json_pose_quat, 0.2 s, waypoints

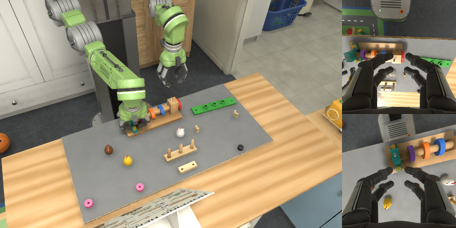R 505 -87 103, -31 7 -95, 20 98 1, 25, tips 18 -21 146, 18 20 147, -18 20 147, -18 -20 147. L 420 108 169, 0 0 -100, -2 100 0, 25, tips 18 21 147, 18 -20 147, -18 -21 146, -18 21 147. Base. Camera 1131 -249 869, -59 30 -75, 43 90 2
{"right": {"position": [0.505, -0.087, 0.103], "rotation": [0.158, -0.097, -0.982, -0.019], "gripper": 0.025, "thumb": [0.018, -0.021, 0.146], "index": [0.018, 0.020, 0.147], "middle": [-0.018, 0.020, 0.147], "ring": [-0.018, -0.020, 0.147]}, "left": {"position": [0.420, 0.108, 0.169], "rotation": [0.000, 0.009, -1.000, 0.001], "gripper": 0.025, "thumb": [0.018, 0.021, 0.147], "index": [0.018, -0.020, 0.147], "middle": [-0.018, -0.021, 0.146], "ring": [-0.018, 0.021, 0.147]}, "base": [0.000, 0.000, 0.000]}

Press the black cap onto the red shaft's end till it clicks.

{"right": {"position": [0.505, -0.087, 0.111]}, "left": {"position": [0.420, 0.108, 0.178], "ring": [-0.018, 0.020, 0.147]}}
